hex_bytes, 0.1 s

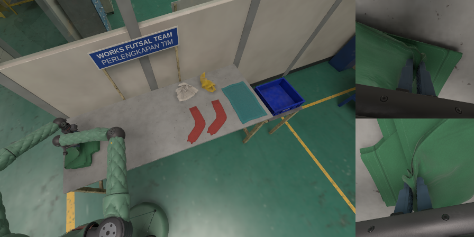R -1003 1234 415, -5 99 12, -94 -1 -33, 9. L -1046 1234 538, 1 100 -2, 94 0 33, 8. Base. Camera 2160, -8 88 46, 100 9 0

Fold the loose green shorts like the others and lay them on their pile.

80C7AF870800800800F4380385487781080B801F62800800800
